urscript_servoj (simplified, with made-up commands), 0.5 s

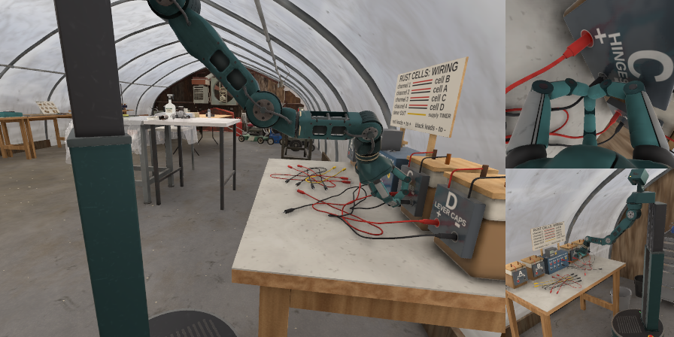R joints 38 36 54 25 -75 45, 569 -359 67, 40 -52 -76, -23 -86 46, 1, tips 0 -10 137, 5 3 133, -10 6 137. Torso joints 731. Base. Camera -135 -694 327, 52 81 -25, 84 -54 2
servoj([0.6683, 0.6229, 0.9396, 0.4309, -1.3045, 0.7905])
rq_move(253)
set_thumb([0.000, -0.010, 0.137])
set_index([0.005, 0.003, 0.133])
set_middle([-0.010, 0.006, 0.137])
set_torso([0.731])
set_base([0.000, 0.000, 0.0000])

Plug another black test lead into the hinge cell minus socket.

servoj([0.6696, 0.6340, 0.9273, 0.4330, -1.2849, 0.7781])
rq_move(255)
set_thumb([0.000, 0.000, 0.131])
set_index([-0.001, -0.001, 0.128])
set_middle([0.004, -0.002, 0.127])
set_base([0.000, 0.000, -0.0004])
